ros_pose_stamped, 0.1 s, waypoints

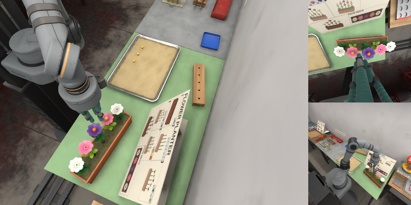R 438 -163 251, 1 0 -100, 52 -85 1, 22. Base. Camera 715 -353 871, -15 45 -88, 93 37 3
pose: {position: {x: 0.4377, y: -0.1632, z: 0.2509}, orientation: {x: 0.963, y: 0.270, z: 0.005, w: 0.002}}
gripper: {position: 0.0218}
base: {forward: 0.0000, left: 0.0000, turn_left: 0.000}

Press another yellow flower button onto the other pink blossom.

pose: {position: {x: 0.4227, y: -0.0760, z: 0.2224}, orientation: {x: 0.965, y: 0.263, z: 0.003, w: 0.000}}
gripper: {position: 0.0264}
base: {forward: 0.0000, left: 0.0004, turn_left: 0.000}
